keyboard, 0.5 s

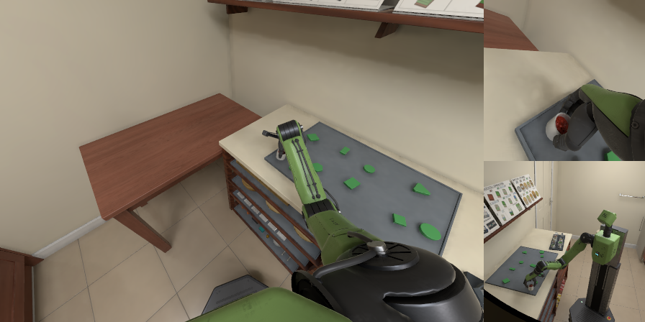R 191 540 545, 0 100 0, 43 0 90, 39, tips 15 17 124, 23 71 125, 6 71 125, -10 40 64. Base. Head -18 48. Camera 592, 0 74 67, 100 0 0

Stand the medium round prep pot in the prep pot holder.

> d48 r50 w32 e8 l1 x16 thumb 0 6 -1 index 0 -5 -1 middle -1 -4 -2 ring 0 0 -4
